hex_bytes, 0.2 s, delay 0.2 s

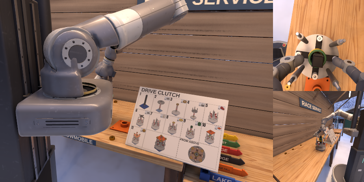R -217 287 1018, -37 92 13, 31 -1 95, 64, tips 0 -45 170, 30 119 162, 0 42 171, -30 118 162. Base. Camera 496, 1 27 96, 100 -5 0

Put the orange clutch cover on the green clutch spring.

63682E6F17C86CB8F195B800800800800800800800800800800800800800800800
